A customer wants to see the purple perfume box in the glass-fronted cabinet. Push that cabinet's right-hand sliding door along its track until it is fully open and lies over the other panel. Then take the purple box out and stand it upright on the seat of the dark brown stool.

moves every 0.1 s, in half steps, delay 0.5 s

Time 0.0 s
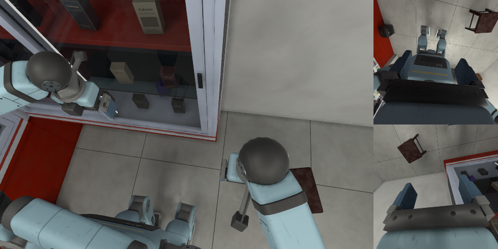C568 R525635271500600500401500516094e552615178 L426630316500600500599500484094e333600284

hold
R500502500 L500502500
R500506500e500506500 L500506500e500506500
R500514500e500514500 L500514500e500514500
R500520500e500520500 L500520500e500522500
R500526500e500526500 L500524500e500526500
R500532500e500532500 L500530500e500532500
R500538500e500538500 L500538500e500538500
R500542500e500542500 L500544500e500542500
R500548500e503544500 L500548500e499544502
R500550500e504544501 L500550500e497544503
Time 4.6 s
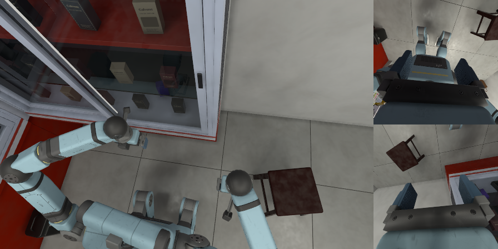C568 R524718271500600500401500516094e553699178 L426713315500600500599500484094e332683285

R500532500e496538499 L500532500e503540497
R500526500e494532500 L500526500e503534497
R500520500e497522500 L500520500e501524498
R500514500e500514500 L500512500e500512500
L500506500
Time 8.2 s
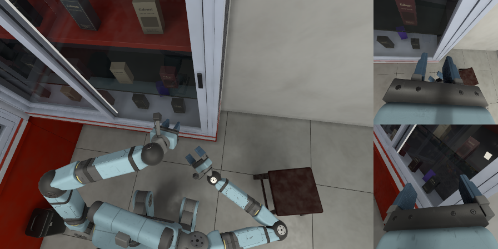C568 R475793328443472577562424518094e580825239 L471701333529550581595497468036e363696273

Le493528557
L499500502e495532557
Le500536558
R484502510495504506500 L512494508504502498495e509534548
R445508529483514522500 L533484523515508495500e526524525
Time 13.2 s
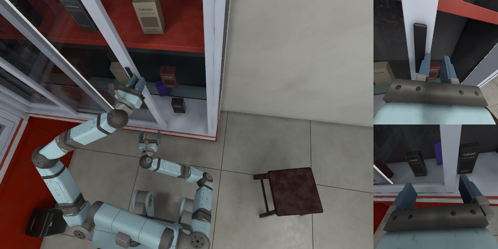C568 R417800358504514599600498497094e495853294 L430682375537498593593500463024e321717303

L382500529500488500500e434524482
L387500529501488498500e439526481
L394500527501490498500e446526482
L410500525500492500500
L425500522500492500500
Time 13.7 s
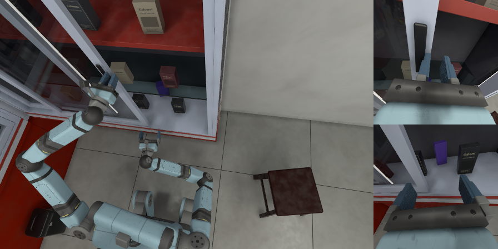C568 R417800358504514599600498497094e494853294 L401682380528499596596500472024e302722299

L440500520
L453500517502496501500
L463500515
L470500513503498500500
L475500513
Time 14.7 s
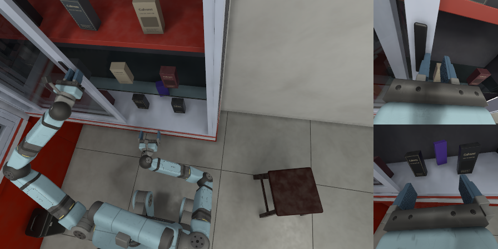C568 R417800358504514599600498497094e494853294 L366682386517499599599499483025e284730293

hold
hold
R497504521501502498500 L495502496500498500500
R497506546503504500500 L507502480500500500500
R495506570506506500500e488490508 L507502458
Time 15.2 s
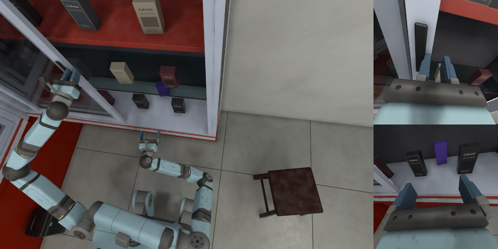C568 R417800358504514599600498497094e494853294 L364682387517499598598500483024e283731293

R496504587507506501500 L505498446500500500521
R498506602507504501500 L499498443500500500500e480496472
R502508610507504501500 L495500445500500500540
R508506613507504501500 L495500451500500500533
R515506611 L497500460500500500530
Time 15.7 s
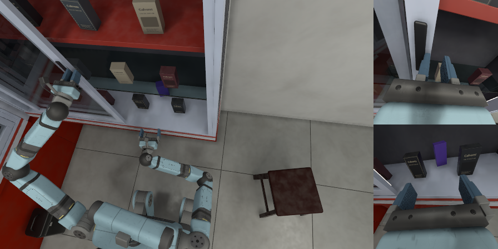C568 R417801365506512599600498494094e493851295 L364682384518500598598500482026e282731291

R520506608503500500500 L497500470
R520504602 L500500479
R522504596502498501500 L499500492
R523506592500496503500
R518506580497494500500 L500500500
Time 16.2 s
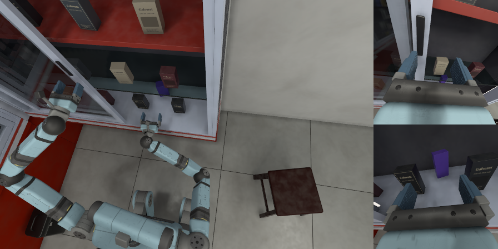C568 R418803391510506599599499490094e490845299 L364682370518499598598500482075e277731286

R513504567496494499500
R510502549496494502500
R507502535496494502500
R503500518
hold
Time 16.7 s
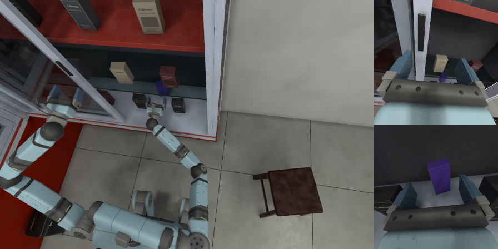C568 R424805421509506599600499491094e485831306 L363682366517499598598500483094e276731284

hold
hold
R502506513500496500500
R505510525499494502500
R504512538497490500500
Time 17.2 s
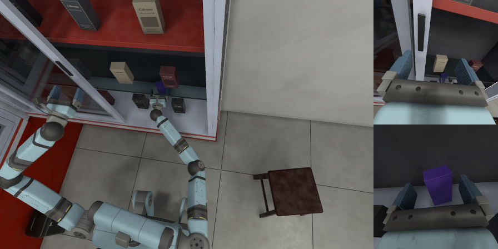C568 R426805432505509600600499495094e483826308 L363682365517499598598500483094e276731284

R502510547500486500500
R499508550500486500500
R496508547500490500500
R496508539502494501500
R495508527502496501500
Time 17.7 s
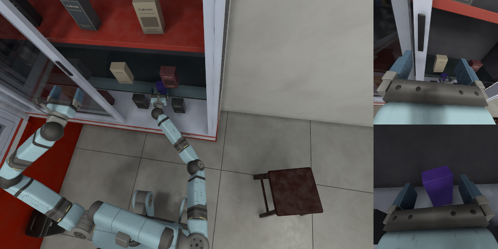C568 R427807437500510600600500500094e482823309 L363682365517499598598500483094e276731284

R498508517500498500500
R499506510
hold
hold
hold
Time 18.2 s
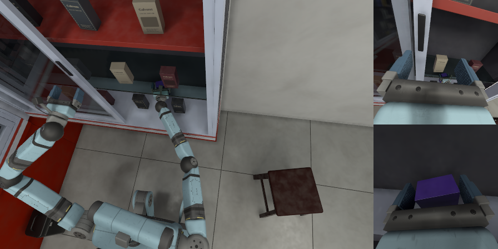C568 R426810448491508599600500509094e472812311 L363682365517499598598500483094e276731284

R500500500500500500470
hold
hold
hold
hold
hold
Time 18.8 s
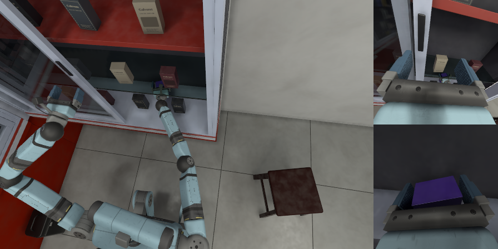C568 R426810449491509599600500509094e469810311 L363682365517499598598500483094e276731284

R500502500500500500494
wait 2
R498496496
R497492492
R495482485
R494476476
R492474467
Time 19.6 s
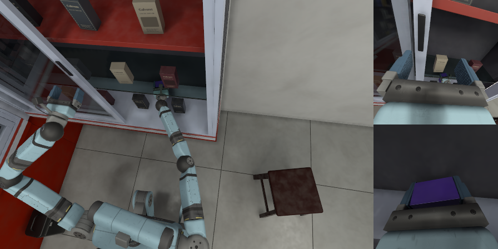C568 R426810449491509599600500509069e469809311 L363682365517499598598500483094e276731284

R494474458
R494470447
R498472435
R503472420e556550485
R508476412e557552481
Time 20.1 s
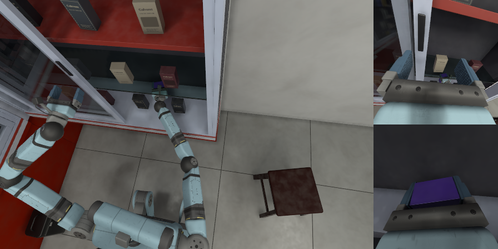C568 R424806444491509599600500509069e476815311 L363682366517499598598500483094e276731284

R516478405500502500500e558548479
R525480405
R534484410500504500500
R541488416
R553490418502506501500
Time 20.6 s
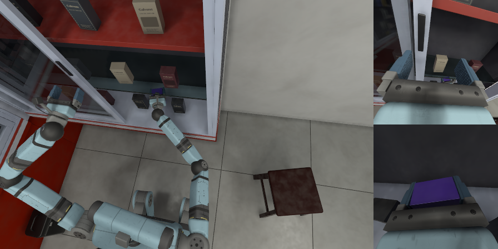C568 R424799424491509599600500509069e491827308 L363682366518499598598500482094e276731284

R565494416502508501500
R578498414500508500500e571536458
R591502414500510500500e576536452
R598506418500512500500e581532446
R600508425500512500500e581526443
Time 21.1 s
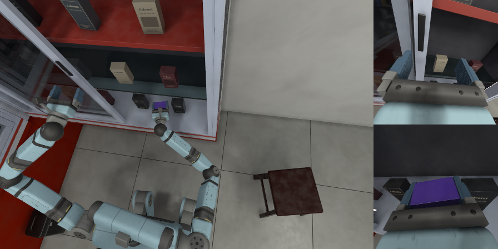C568 R434796399495509599600500505069e508838300 L363682366517499598598500483094e276731284

R599512435500512500500e578522441
R598514442502512501500e575520438
R598516445502512501500e573516434
R597518447500512500500e572512430
R597522449500514500500
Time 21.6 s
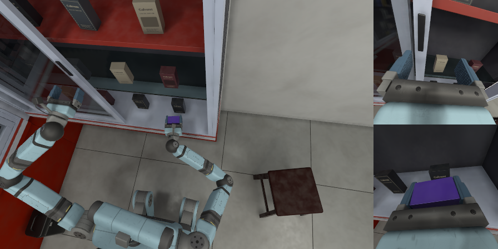C568 R458797375503509600600500497069e529847287 L363682366517499598598500483094e276731284

R596524454500514500500
R596524457500514500500
R594526460500514500500
R595528461500514500500
R598530461500514500500e557488404
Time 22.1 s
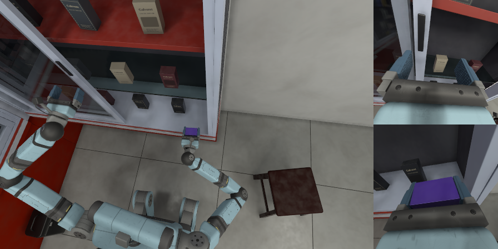C568 R484802359514509599599500486069e549851268 L363682365517499598598500482094e276731284

R605536459500514500500e557480396
R610540456500516500500
R615544457500518500500
R615546460500518500500
R615550460500518500500
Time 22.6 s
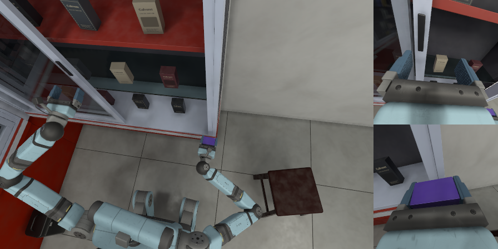C568 R510810347526509596597500474069e566848243 L363682366517499598598500483094e276731284

R615552460500518500500
R616552461500518500500
R615552462500518500500
R614552461500516500500
R615552460500516500500
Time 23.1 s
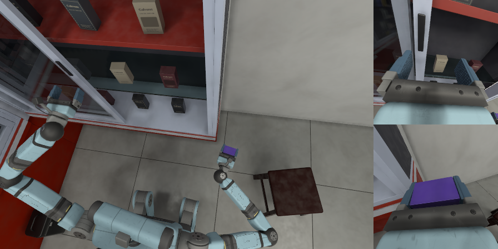C568 R541823335540509591591500459069e580835213 L363682366517499598598500482094e276731284

R615552460498516499500
R615550460498516499500
R616546458500516500500
R616544455499514502500
R617542454499514502500
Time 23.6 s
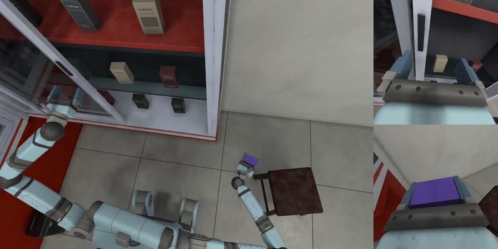C568 R570836325552508585585500447069e587817198 L363682366517499598598500483094e276731284

R619542452500512500500
R617544451500512500500
R616544450500512500500
R612546451500512500500
R603550455500510500500
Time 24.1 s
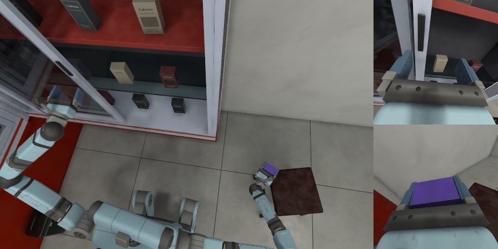C568 R604851312564509577577500436069e590784199 L363682366517499598598500483094e276731284

R588554460500508500500
R573554465500506500500
R556552472500506500500
R542552479
R529550485
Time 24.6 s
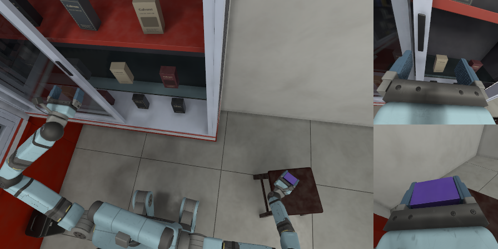C568 R635863299570508571571500429069e590787198 L363682366517499598598500483094e276731284

R519546490500502500500
R510536495e489556491
R504528498e489542491
R501518498
R500512500
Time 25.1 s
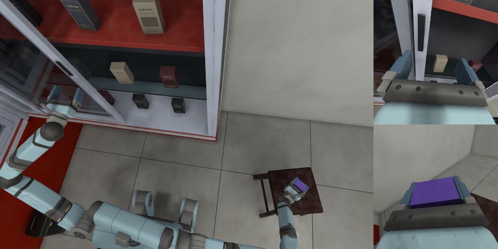C568 R650878292573509568568500427069e588805193 L363682365517499598598500483094e276731284

hold
hold
hold
R500502500
R500506500
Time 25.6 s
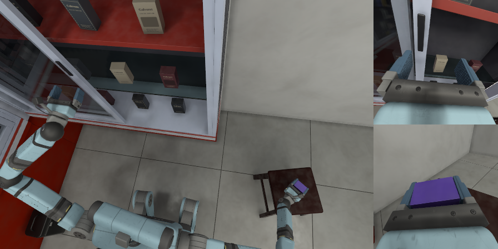C568 R651885291573508568568500426069e586815191 L363682365517499598598500483094e275731284

R500508500
R500508500
R500508500
R500508500
R500508500
R498510499
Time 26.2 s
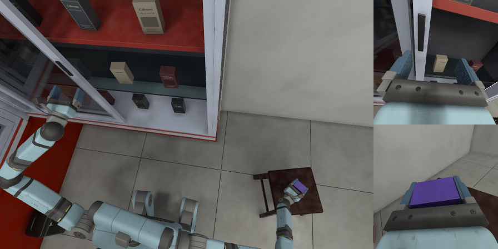C568 R651886292573509568568500427069e585817191 L363682366517499598598500483094e275731284

R498512499
R500500500
hold
hold
hold
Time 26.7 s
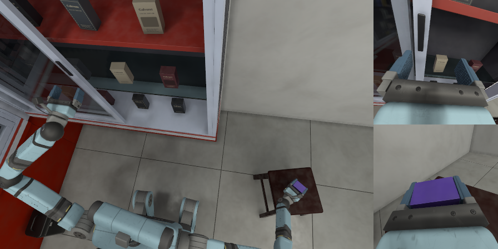C568 R651888292573508568568500427069e585820191 L363682365517499598598500483094e275731284

hold
hold
R498500499500500500524
hold
hold
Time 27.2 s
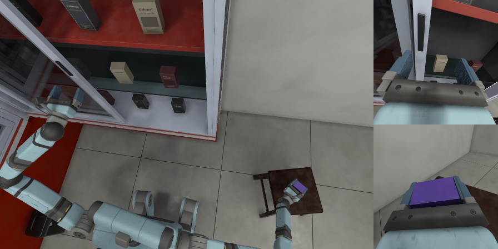C568 R651888292573508568568500427069e585820191 L363682365517499598598500483094e275731284

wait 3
R498500499
R491500492
R480496483
R470492471
R459490462
R452486455
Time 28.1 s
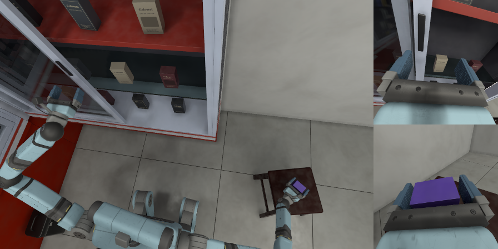C568 R651888291573508568568500426093e585819191 L363682365517499598598500483094e275731284

R450480454
R455476458
R462476464
R473476474
R480478480
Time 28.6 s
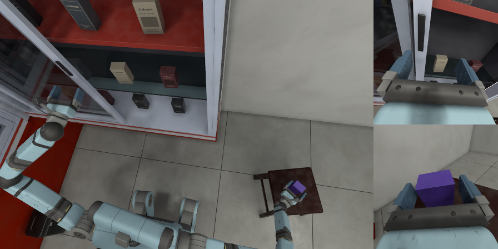C568 R643887284573508568568500427093e588805191 L363682365517499598598500483094e275731284

R488484487
R494490495
R498496499
hold
hold
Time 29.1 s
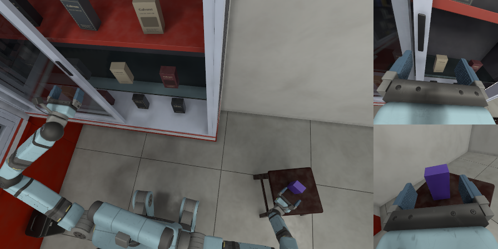C568 R632880274573509568568500427093e590785201 L363682365517499598598500483094e276731284

hold
hold
hold
hold
hold
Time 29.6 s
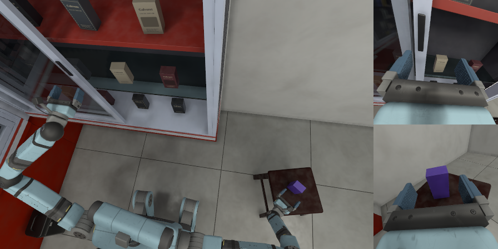C568 R631879273573509568568500426093e590783203 L363682365517499598598500483094e275731284

hold
hold
hold
hold
hold
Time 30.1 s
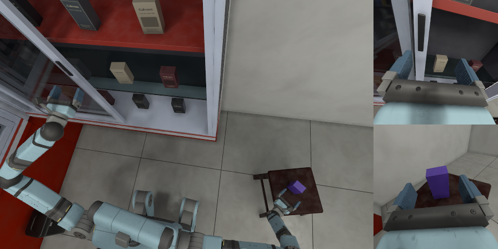C568 R631879273573508568568500427093e590783203 L363682365517499598598500483094e275731284

done
